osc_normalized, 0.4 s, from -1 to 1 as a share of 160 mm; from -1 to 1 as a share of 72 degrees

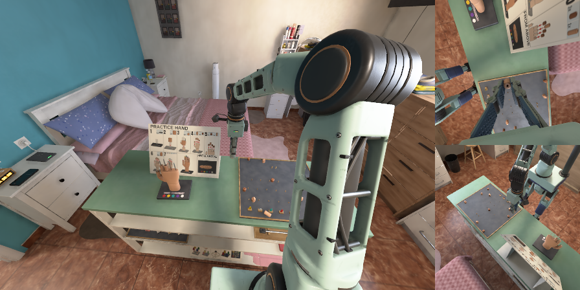R 516 112 1070, 0 0 -100, 100 6 0, 17. Base. Camera 4 142 1543, 76 6 -65, 8 -100 0

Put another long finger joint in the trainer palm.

[-0.128, 0.599, 0.237, 0.000, 0.000, 0.000, 0.83, 0.000, 0.000, 0.000]
